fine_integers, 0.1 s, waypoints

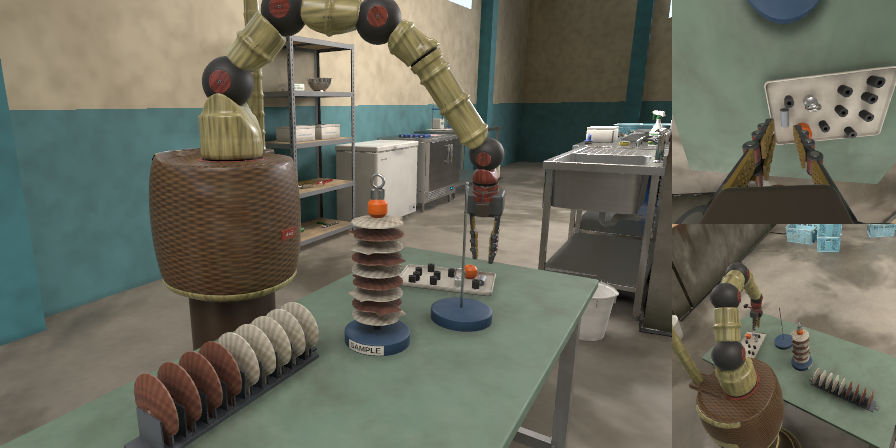R 632 303 101, -2 22 -97, -100 -5 1, 30. Base. Camera 880 -990 490, -46 85 -24, 88 47 -2
63220,30270,10060,-21557,20591,2523,2991,0,0,0

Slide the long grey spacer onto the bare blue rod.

63090,30376,8955,-21979,21025,1723,2991,0,-1,1
